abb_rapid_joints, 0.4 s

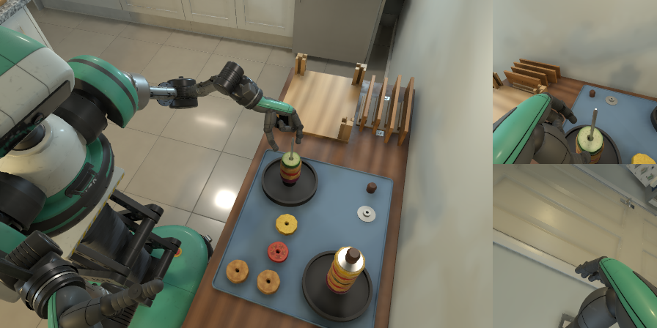R joints 52 -2 -1 139 -20 -88 100, 504 -249 461, 93 32 17, 34 -93 -11, 96, tips 15 -12 123, 21 106 124, 4 106 125, -13 107 122, -28 104 102. L joints 23 46 6 129 39 -89 74, 516 292 159, 36 -44 -82, -78 -63 0, 31, tips 15 -15 124, 15 -77 126, 6 -45 65, -10 -41 58, -21 -41 53. Torso joints 229. Base. Camera 641 -253 855, -24 53 -82, 94 34 -6
T_ROB_R: MoveAbsJ [51.5,-2.0,-1.4,138.8,-20.2,-87.6,99.8], vmax, fine, tool0;
T_ROB_R: g_MoveTo 96.0;
T_ROB_R: Set_thumb [14.9,-12.0,123.1];
T_ROB_R: Set_index [21.1,105.7,124.2];
T_ROB_R: Set_middle [4.0,106.3,125.3];
T_ROB_R: Set_ring [-12.5,106.7,121.6];
T_ROB_R: Set_little [-28.1,104.4,102.2];
T_ROB_L: MoveAbsJ [23.1,46.2,5.6,128.5,39.3,-88.7,73.7], vmax, fine, tool0;
T_ROB_L: g_MoveTo 31.1;
T_ROB_L: Set_thumb [15.0,-15.0,124.3];
T_ROB_L: Set_index [15.0,-77.4,125.5];
T_ROB_L: Set_middle [6.4,-44.8,64.6];
T_ROB_L: Set_ring [-9.6,-40.9,57.8];
T_ROB_L: Set_little [-21.4,-40.9,52.6];
Set_torso [229.3];
Set_base [0.0,0.0,0.0];

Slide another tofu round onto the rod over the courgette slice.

T_ROB_R: MoveAbsJ [51.6,-2.0,-1.4,138.9,-20.2,-87.7,99.8], vmax, fine, tool0;
T_ROB_L: MoveAbsJ [45.9,43.7,-8.4,125.9,41.1,-100.3,78.8], vmax, fine, tool0;
T_ROB_L: g_MoveTo 43.6;
T_ROB_L: Set_thumb [15.1,-6.7,124.3];
T_ROB_L: Set_index [15.0,-86.5,125.5];
T_ROB_L: Set_middle [6.4,-43.3,73.6];
T_ROB_L: Set_ring [-9.6,-40.8,62.8];
T_ROB_L: Set_little [-21.5,-39.6,56.1];
Set_base [0.1,0.0,0.0];
